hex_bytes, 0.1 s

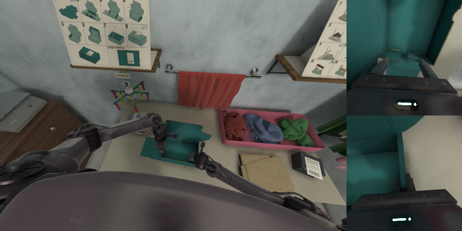R 165 825 236, 8 91 41, 98 0 -19, 10. L -70 765 291, 0 100 1, -11 1 -99, 85. Base. Head 10 55. Camera 849, 0 82 57, 100 0 0

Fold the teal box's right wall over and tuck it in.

8028037FC800800800DFF8008008008008008002E6800800800800800
